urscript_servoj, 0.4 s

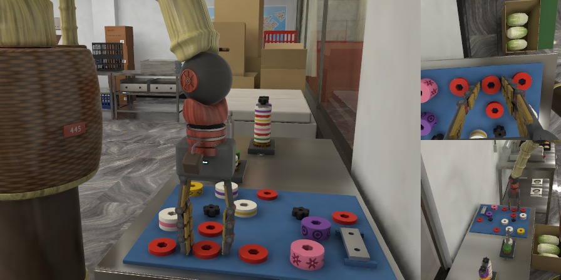R joints 7 46 39 73 1 23 -118, 617 -71 31, 0 0 -100, -94 -35 0, 56. Torso joints 490. Base. Camera 935 -570 361, -51 82 -25, 85 53 0
servoj([0.1239, 0.7997, 0.6768, 1.2672, 0.0133, 0.3943, -2.0671])
rq_move(147)
set_torso([0.490])
set_base([0.000, 0.000, 0.0000])

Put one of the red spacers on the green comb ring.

servoj([0.1255, 0.7997, 0.6785, 1.2675, 0.0226, 0.3882, -2.0773])
rq_move(181)
